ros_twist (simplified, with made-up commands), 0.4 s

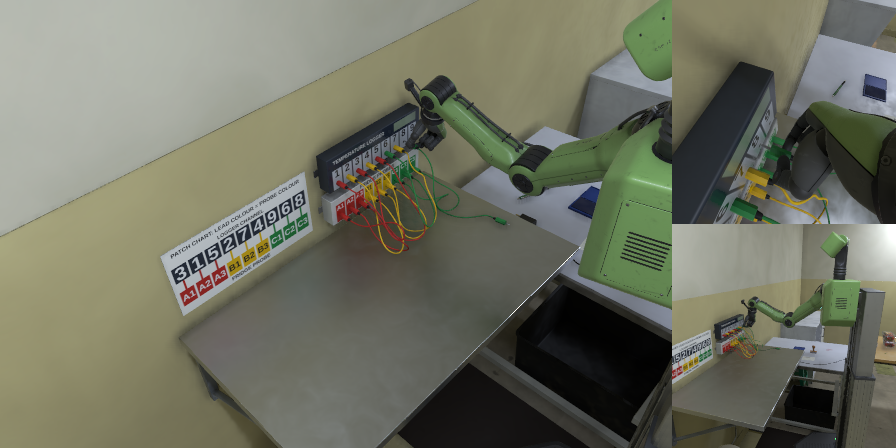R 660 -341 177, 45 32 -83, -15 -89 -43, 1, tips 18 35 106, 18 57 108, 7 45 62, -11 43 56. Base. Camera 25 794 1030, 48 -59 -65, -81 -58 -8

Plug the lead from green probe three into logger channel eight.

twist: {linear: {x: 0.016, y: -0.003, z: 0.000}, angular: {x: 0.00, y: -0.01, z: 0.01}}
gripper: {position: 0.000}
thumb: {thumb_x: 0.000, thumb_y: 0.000, thumb_z: 0.000}
index: {index_x: 0.000, index_y: 0.000, index_z: 0.000}
middle: {middle_x: 0.000, middle_y: 0.000, middle_z: 0.000}
ring: {ring_x: 0.000, ring_y: 0.000, ring_z: 0.000}
cmd_vel: {linear: {x: 0.000, y: 0.000}, angular: {z: 0.000}}
